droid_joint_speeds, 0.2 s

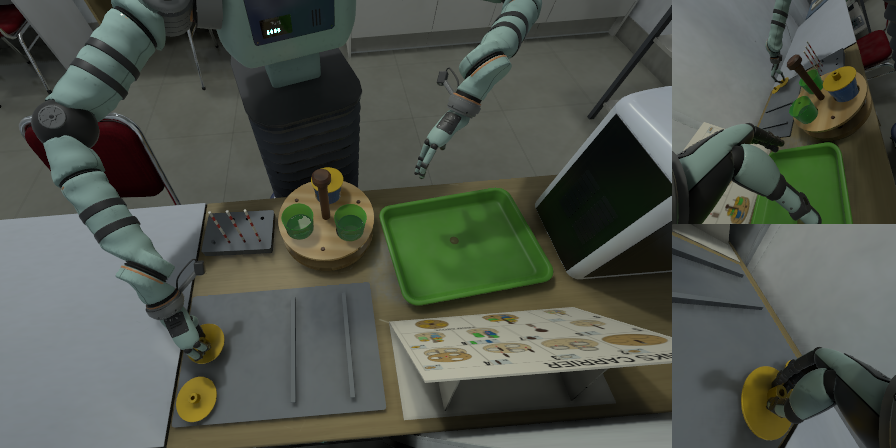R joints 55 62 -77 68 73 -28 37, 583 -391 57, 0 0 -100, 100 7 0, 10, tips 13 27 104, 20 49 105, 5 50 106. L joints 41 74 -45 122 97 -58 6, 412 203 202, 0 0 -100, -49 87 0, 81, tips 13 10 103, 17 -88 105, 3 -90 106. Torso joints 276. Base. Camera 829 -149 756, -51 14 -85, 34 94 -4

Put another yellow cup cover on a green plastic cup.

[-0.13, 0.34, 0.21, 1.13, -0.97, -0.55, 1.29, 1.00, 0.000, 0.000, 0.000, 0.000, 0.000, 0.000, 0.000, 0.000, 0.000, 0.00, 0.00, 0.00, 0.00, 0.00, 0.00, 0.00, 0.00, 0.000, 0.000, 0.000, 0.000, 0.000, 0.000, 0.000, 0.000, 0.000, 0.000, 0.000, 0.000, 0.00]
